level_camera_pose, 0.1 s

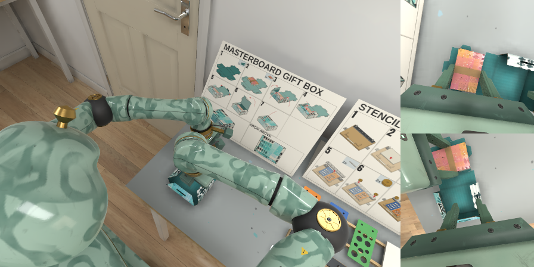R 31 678 310, 11 98 14, 80 -1 -61, 41. L 80 730 413, 29 94 -21, -59 0 -81, 57. Base. Camera 748, 5 82 58, 100 -6 0
R508670328511598514580499439041 L520682353529594479441500419057 B500500500

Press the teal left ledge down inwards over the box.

R502669332514597518580500439041 L520685353528594479441500419045
